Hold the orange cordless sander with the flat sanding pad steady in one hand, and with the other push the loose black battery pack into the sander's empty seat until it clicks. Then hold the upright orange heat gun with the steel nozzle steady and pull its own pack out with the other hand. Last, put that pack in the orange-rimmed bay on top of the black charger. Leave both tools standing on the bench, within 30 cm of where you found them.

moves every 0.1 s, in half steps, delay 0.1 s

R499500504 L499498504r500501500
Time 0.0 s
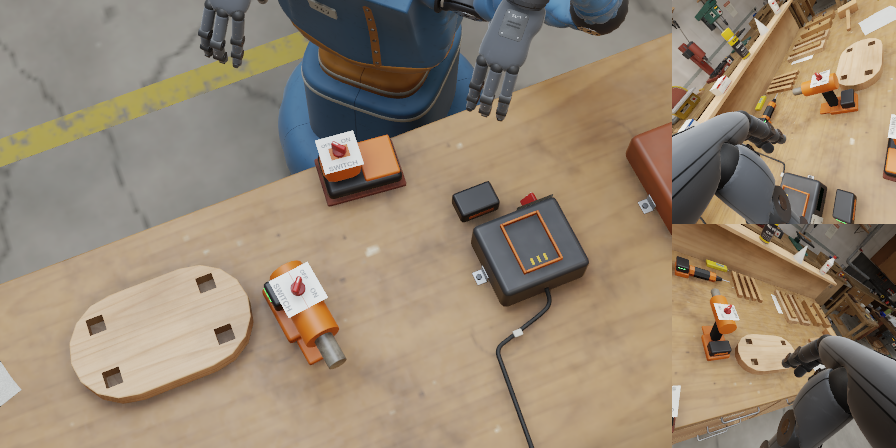C566 R451837478500600500461500408096t517487622i529606624m506607625r482607621e438846549 L544845459500600500539500592096t517513622i529394623m506393625r482393621e591860502

R506510500499496499500t500504501i500496501m500495500r500495500 L497510503499504499500t500499500i500502501m500501500r500505500
R514526495500490497500 L496530501496512496500t500490503i500505502m500503501
R521546488500482494500i500496501m500495500r500495500e429508490 L494552500493520493500t500496501i500504501m500505500
R534564484499476493500t500502501e425510494 L494570500490526490500t500487503i499508502m500507500e534562478
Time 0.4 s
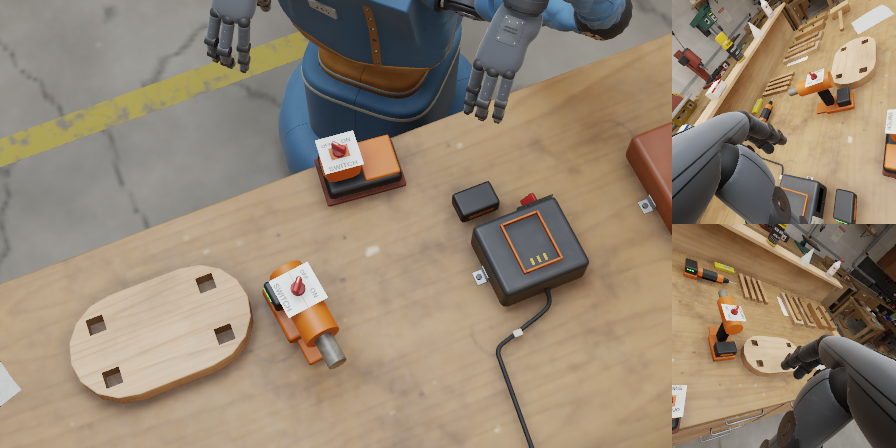C566 R453841476501600500466500406095t517491623i529602625m506603625r482602621e432846548 L544850459502600498545501589096t517508623i529397625m506395625r482398621e593863501

R540576481500472492500e435520485 L493582501489530488500t500501500i500499500m500502500e537568481
R541578477500470492500 L492586500489532488500
R543578475499470490500 L492584500487534490500
R544578477499470490500 L492586500487534490500t500503499
